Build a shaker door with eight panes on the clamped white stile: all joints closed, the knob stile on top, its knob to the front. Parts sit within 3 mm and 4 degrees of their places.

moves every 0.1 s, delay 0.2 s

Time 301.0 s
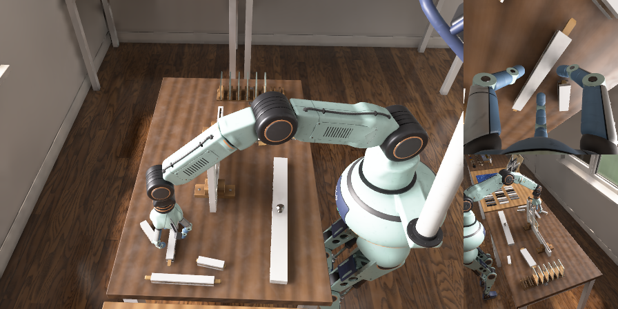C546 R456764418499600499400499500060t500462646i533519646m468519646e529658434

hold
hold
R500500500
Rt500509500i492495500m508495500
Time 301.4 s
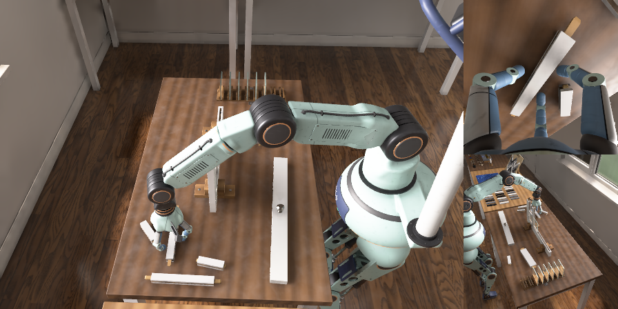C546 R456766418499600499400499500060t500462646i533519646m468519646e529659434

Rt500511502i493496502m506496502
Rt500511502i493496502m506496502
Rt500512500i492496501m507496501
Ri490494499m509495499
Rm509495498
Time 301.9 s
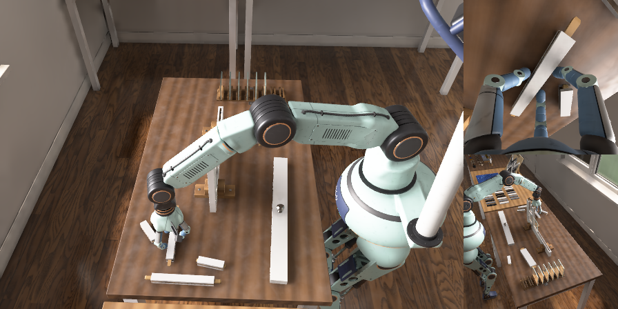C546 R456766418499600499400499500039t500475648i525514648m475515648e529659434

Rt500505498i492495497m507496498
Rt500507497i491493496m509493497
Rt500510496i490492495m509492497
Rt500512495i491491495m508491497
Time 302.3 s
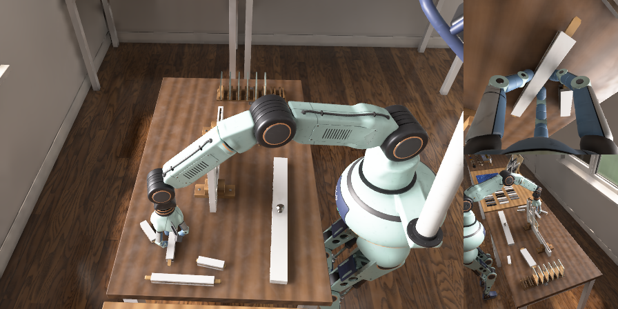C546 R456766418499600499400499500026t500478647i517511647m483512647e529659434

Rt500514494i493490495m507491497
Rt500516494i495490496m505490497
hold
R500498500
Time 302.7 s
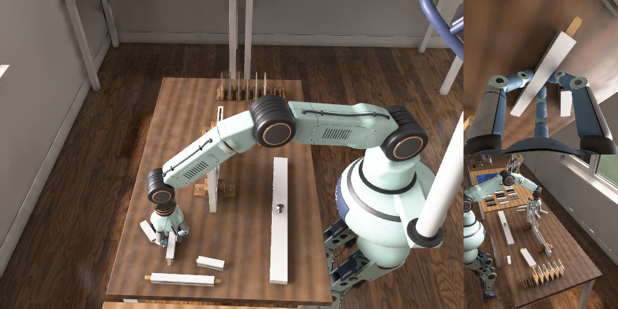C546 R456766418499600499400499500022t500479647i514510646m485510647e529659434

R500489500
R500478501500501500500
R501467505501504502500
R501458510501508505500
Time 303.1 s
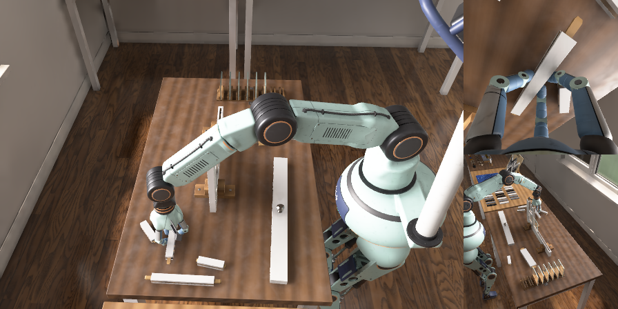C546 R456761418499600499400499501022t500479648i514510646m485510647e530655434

R502449518501511508500
R504445525501513510500
R505443531501514512500
R505446534501515513500
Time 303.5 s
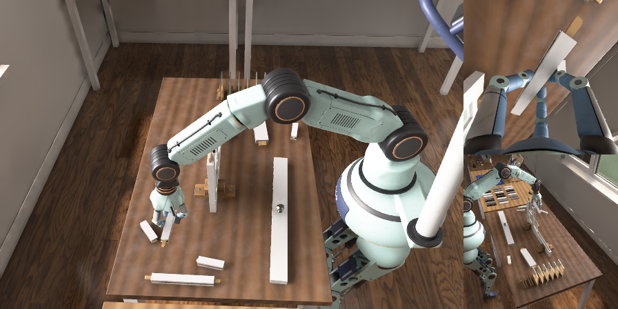C546 R457740426487599501402487516022t500479648i514510646m485510647e538635439

R505449537500516513500
R504450539499518515500
R504451541497518518500
R504453542496517521500
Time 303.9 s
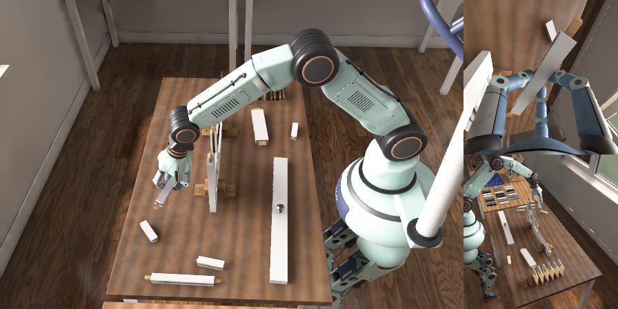C546 R458717442467594506414468539022t500479648i514510646m485510647e553616446

R506458545496515524500
R509464546494512525500
R513473542490513524500
R515481540486516522500
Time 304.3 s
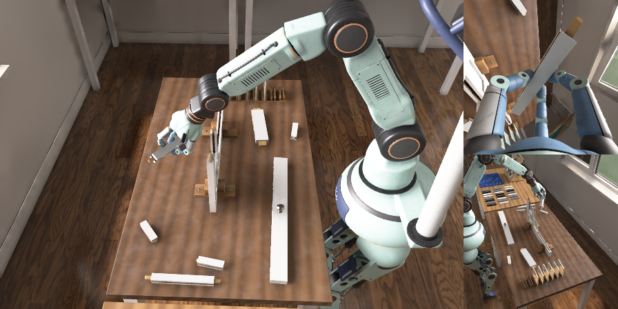C546 R460698461439578509441447560022t500479648i514510646m485510647e571602453

R517487540484517521500
R520490544483516521500
R523494545482514520500
R525499545481512521500
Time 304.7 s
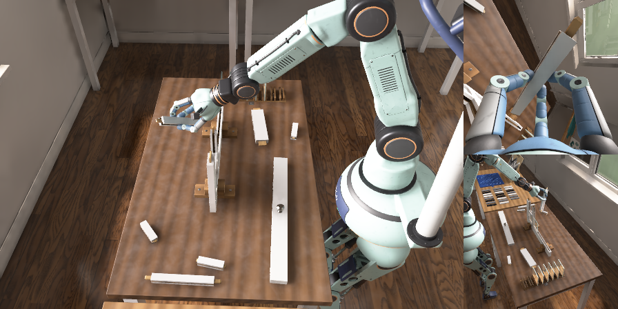C546 R467691479419557510475450583022t500479648i514510646m485510647e580598458

R528508545481509521500
R530516544482506520500
R529526538485502518500
R527534531487500517500
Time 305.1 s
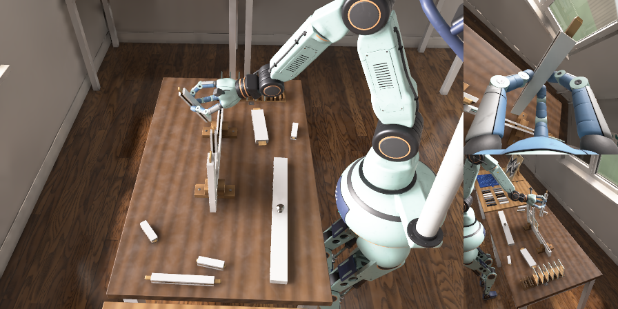C546 R479693498406534509499473596022t500479648i514510646m485510647e578600468

R524540523486499517500
R520541516484498517500
R514537509486498515500
R510531504489498512500
